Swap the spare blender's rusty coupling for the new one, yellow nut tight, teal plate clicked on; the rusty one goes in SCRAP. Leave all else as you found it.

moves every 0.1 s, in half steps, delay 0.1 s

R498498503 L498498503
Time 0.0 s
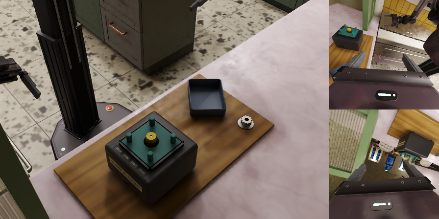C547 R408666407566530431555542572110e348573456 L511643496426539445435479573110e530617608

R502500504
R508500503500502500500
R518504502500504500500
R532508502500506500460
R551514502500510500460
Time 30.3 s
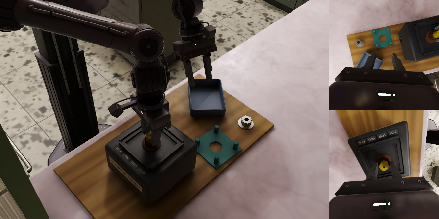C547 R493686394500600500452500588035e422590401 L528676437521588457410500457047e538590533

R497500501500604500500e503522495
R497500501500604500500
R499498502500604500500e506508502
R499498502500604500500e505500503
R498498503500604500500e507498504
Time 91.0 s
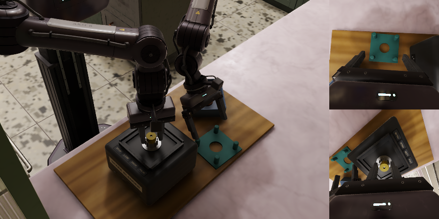C547 R493687393500600500403500474035e421601398 L537708420534585460424500435110e537615512

hold
hold
hold
R498500503500474500500e512482510 L497506501
R498500503500444500500 L497516501
R497496501500420500500 L496528502
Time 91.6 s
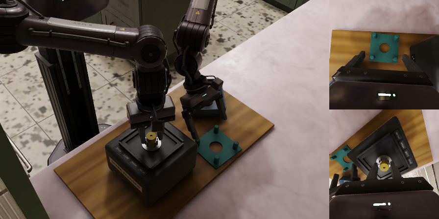C547 R493687394500600500406500467035e422599398 L537708420534585460424500435110e537615512

R496498502500404500500e510478511 L496538502
R498498503500398500500 L498540503
R499498502500396500500 L498534503
R497498501500396500500 L497522501
R497498501500396500500 L497512501
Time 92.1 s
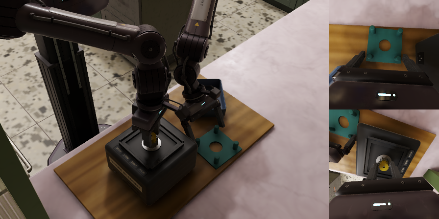C547 R493687394500600500466500406035e422593400 L537718420534585460424500435110e536620510

R496500502500396500500 L497504501
R496498502500396500500
R496498502500396500500
R499498502500396500500e509498508
R499498502500398500500e509512501
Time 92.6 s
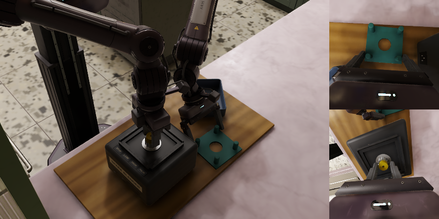C547 R493687394500600500568500427035e423588403 L536720420534585460424500435110e536621509

R497498501500398500500
R497498501500396500500e508504503
R498498503500396500500e507510500
R496500502500396500500
R497500501500396500500e507502504
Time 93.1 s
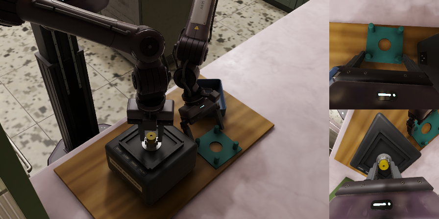C547 R493687394500600500599500516035e423588403 L536720420534585460424500435110e536621509

R498498503500396500500e506512499
R496498502500396500500
R497498501500396500500e507500504
R499498502500394500500e507510500
R496500502500396500500
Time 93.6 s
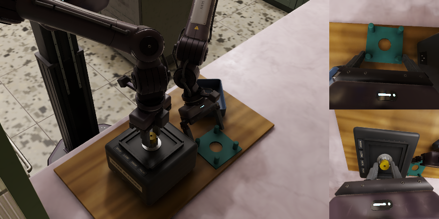C547 R493686394500600500549500587035e423587403 L536720420534585460424500435110e536621509

R497500501500396500500e507502504 L499498502
R499498502500396500500e507510500
R498498503500396500500e508506503
R496498502500396500500e507500504
R496498502500396500500e504506501
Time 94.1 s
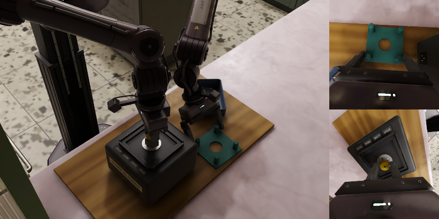C547 R493687394500600500454500589035e423588403 L536720420534585460424500435110e536621510

R497498501500396500500
R497500501500400500500
R499498502500418500500
R499498502500442500500
R496498502500468500500
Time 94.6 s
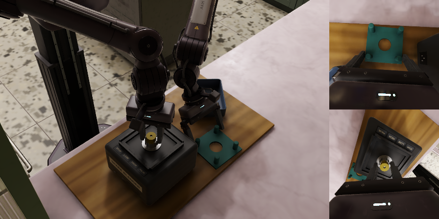C547 R493687394500600500401500517035e424585405 L536720420534585460424500435110e536621510

hold
hold
R497500501500502500465 L497498501500502500460
L499498502500502500460
L499498502500500500460
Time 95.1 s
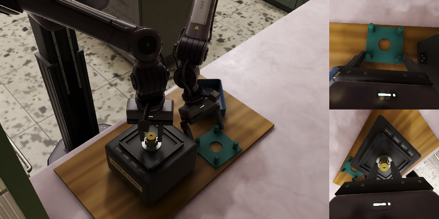C547 R493687394500600500400500503035e424584406 L536720420534585460423500436110e536621510

R498498503
L496498502500500500460
L498498503500500500490
L499498502500500500490
L499498502500500500490
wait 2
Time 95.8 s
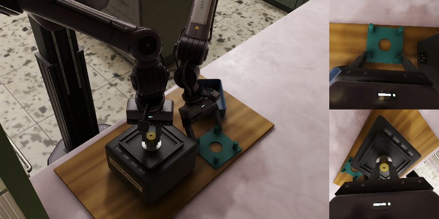C547 R493687393500600500400500504025e424584406 L536720420533585460423500436095e536621510

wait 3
R498498503500526500500
R498498503500556500500
R499498502500580500500
R501498503500596500500
R501498503500604500500
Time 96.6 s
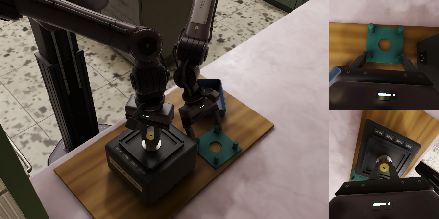C547 R493687394500600499412500548025e423588403 L536719420533585460423500436095e536621510

R501498503500606500500
R502498501500606500500
R502498501500606500500
R503498499501606498500
R503498499501606498500e506514499
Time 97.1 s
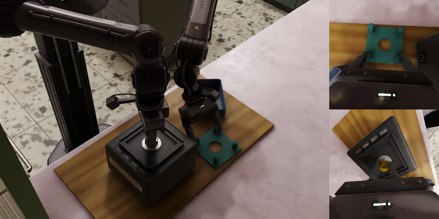C547 R493687394499600499482500598025e422594400 L536719420533585460423500436095e536621510

R504498498499606497500e507498504
R504498498498606499500
R502498497498608499500e506506502 L501494503
R503498495498608499500e505502503 L502488501
R502498494498606499500e505500503 L503470502
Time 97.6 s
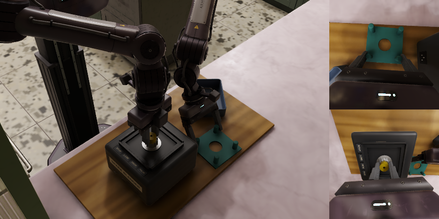C547 R493687395499600500573500569025e422595400 L536719420533586460423500436095e536621510

R502498494497606498500e503500502 L505454503500498500500
R502498494497606498500e505498503 L509432504500496500500
R500498493498606499500e505500503 L514416504500496500500
R499498494498606499500e506506502 L517404506500496500500
R497498493497608501500e506506502 L519398508500494500500
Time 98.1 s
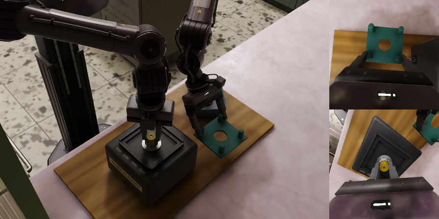C547 R493687395500600501597501477025e422595400 L539705421534585461425500434095e538614513

R497498493497608501500e506506502 L517402506500494500500
R496498495497606501500e508500505 L517410506501494498500
R496498495497606501500e508500505 L513428506501496498500
R495498497497604501500e508498505 L508444505
R495498497497594501500 L505466503500498500500
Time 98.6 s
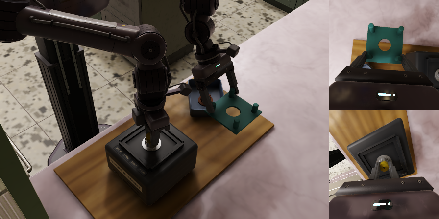C547 R494687394500600500534500406025e422595399 L544680423536585463428500431095e538602518

R495498497500582500500e509504504 L502480501
R494498498500564500500
R494498498498546499500
R496498499500528500500
hold
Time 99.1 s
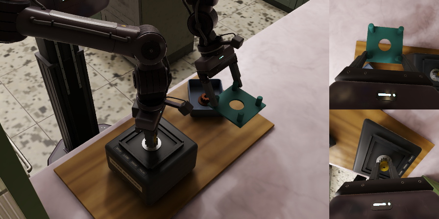C547 R494687394500600500469500405025e422596399 L545675423536586463429500430095e538600519

hold
R496498499498506499519
hold
hold
hold
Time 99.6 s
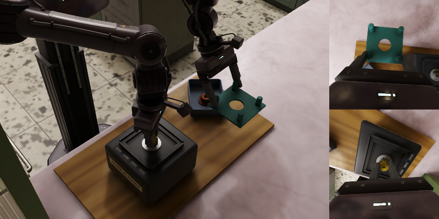C547 R493687394500600500466500406035e422596399 L545675423536586463429500430095e538600519

R496500502500502500500
R498500503
hold
hold
R497498501
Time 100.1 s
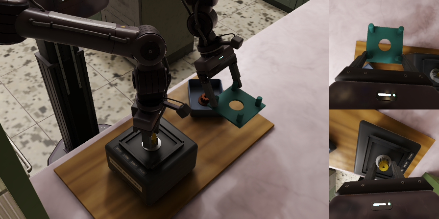C547 R493687394500600500465499406044e422596399 L545675423536586463428500430095e538600519

R497494501
R494486501498502499500
R493474500496504495500e491484499 L493496500
R489462495494506491500e479474496 L485496497
R477450487490508489500e463462495 L469494492
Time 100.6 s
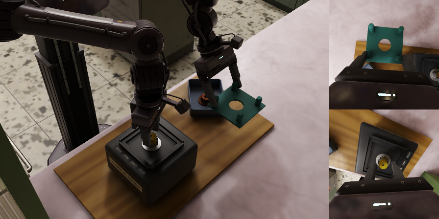C547 R493683393502600498463498407044e420594399 L545675423536586463429500430095e538600519

R462444482489512488500e446458491 L455492485
R447448475488514485500e423468483 L434490476
R434458466485516483500 L417490470
R423472461485516483500 L407490463e465486432
R416482457485516483500 L401488462e449464424
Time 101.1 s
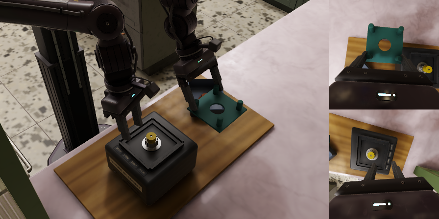C547 R478670385516597483449493414044e395585393 L526673416536586463428500430095e532598506

R413490458485516483500 L400488463e437450425
R412496459487514484500 L399488465e430454428
R418496461485514486500e399538501 L403492465e428468434
R428498465486512488500e412540507 L409500467e434486440
R443500475489510491500 L422510473
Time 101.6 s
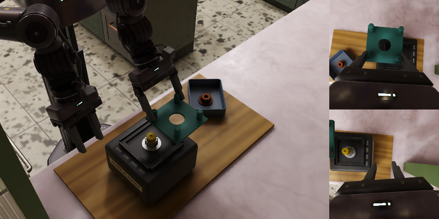C547 R455669373527591467437491423044e364593393 L499672405537585463429501430095e514587487

R459498483493508493500 L435518479
R475498491496506495500 L455524485498502499500
R488498497 L471524490
L484518499
L493510500
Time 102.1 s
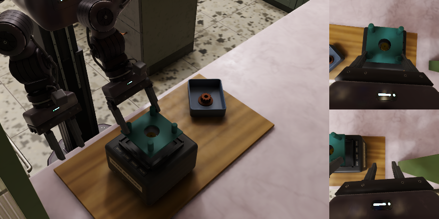C547 R448669370529588463433491426044e356597395 L487678400537585463428501431095e506591479

R501496503
hold
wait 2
L499498504
hold
R503498507 L503498507
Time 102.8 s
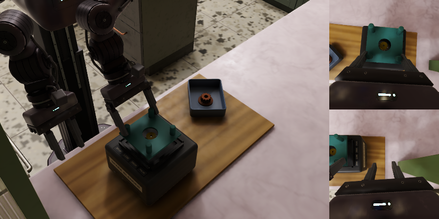C547 R449668369529588463433491426044e356597395 L487678400537585463428501431095e505592478

hold
L501498506
hold
hold
L499504504
L499514504500498500500
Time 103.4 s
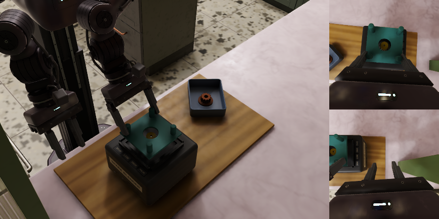C547 R449668370529588463433491426044e356597395 L487679400537585463428501431095e506592479

L501524503
L501530503
L501526503
L499522504
L499514504
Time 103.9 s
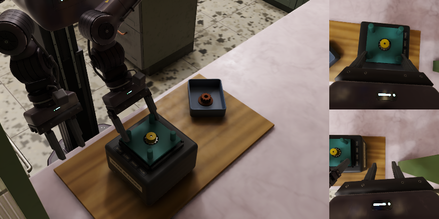C547 R449668370529588463433491426044e356597395 L487686400537585463429501430095e505595477

L501506503499500502510
L501502503499500502506
L499500504500500500500
hold
hold
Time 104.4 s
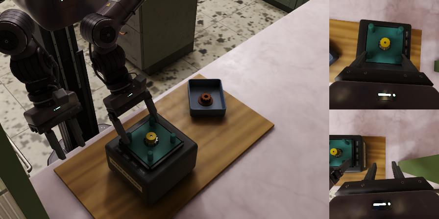C547 R449668370529588463433491426044e356597395 L487688400537585463429500430101e505597477

hold
hold
hold
L516496487
L533494471
L538500467
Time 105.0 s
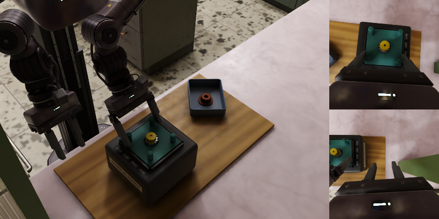C547 R449668370529588463433491426044e356597395 L490687397537585463429500430101e505597477

L533508471
L518512483
L505516496
R499498504 L501524503
L501532503
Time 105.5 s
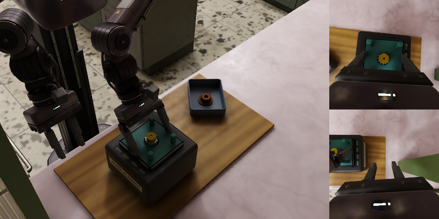C547 R449668370529588463433491426044e356597395 L495688392537585462429500430101e505599476

L501538503
L501544503
hold
L501544503
hold
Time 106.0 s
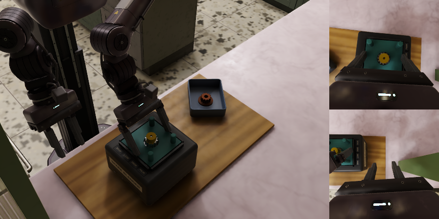C547 R448668371529588463433491426044e357597395 L495689392538584461429500430101e504600475

hold
L501528503
L499512504
L495498508
L487488516
L476486530e499486502
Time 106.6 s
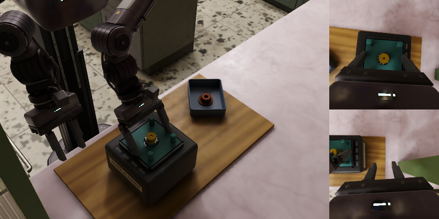C547 R449669369529588463433491426044e356597395 L494688392537585463429500430101e505600476

L467490540e497488501
L468496539e497492501
L475502531
L487504516
L497504505
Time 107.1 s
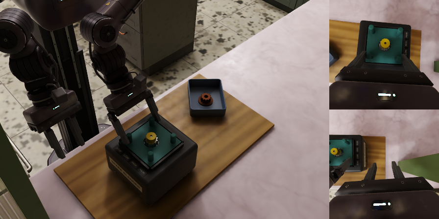C547 R449668370529588463433491426044e356597395 L487687401537585463429500430101e505596477

hold
L499498504500500500460
L498498506500500500460
L499498504500500500460
hold
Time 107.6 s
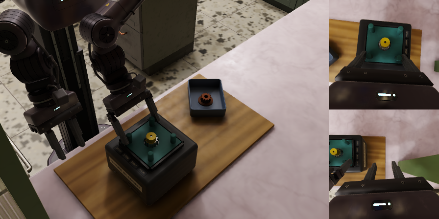C547 R449668370529588463433491426044e356597395 L487688400537585463429500430101e505597477

hold
L501500503499500502490
L501500503499500502490
L501500503500500500490
L501500503500500500490
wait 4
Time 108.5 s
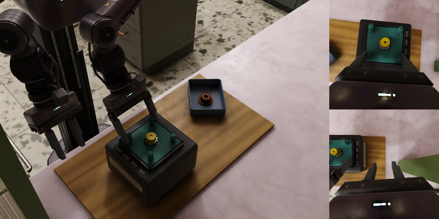C547 R449668370529588463433491426044e356597395 L487687400537585463429500430095e505597477

L501498503
L501496503
hold
hold
hold
L501498503499500502515
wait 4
L499498504500500500500
L498492506
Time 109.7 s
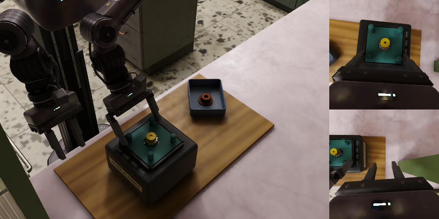C547 R449668370529588463433491426044e356597395 L487687400536585463429500430110e505596477

L497482505
L496464507
L492448512
L486436517e490450512
L482430524e483438515
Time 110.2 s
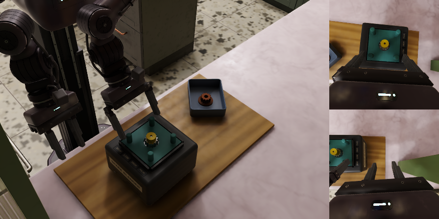C547 R449668370529588463433491426044e356597395 L486679402536585463429500430110e505589479

L479434525e479438517
L480446523e480450516
L486464517e485466512
L492480512e488480507
L498490506e493490503
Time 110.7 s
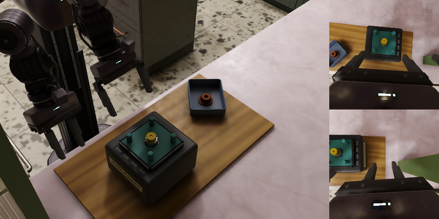C547 R449668370529588463433491426044e356597395 L481664406537585463429500430110e500576483

hold
hold
hold
hold
hold
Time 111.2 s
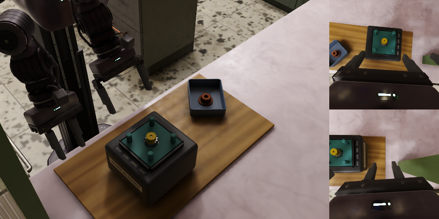C547 R449668370529588463433491426044e356597395 L481664407537585463429500430110e500576483

hold
hold
hold
hold
L499498504
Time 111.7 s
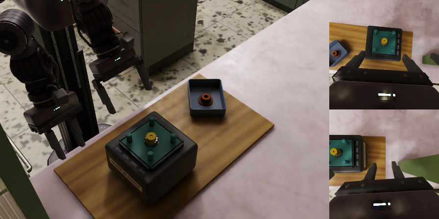C547 R449668370529588463433491426044e356597395 L481664407537585463429500430110e500576483

done
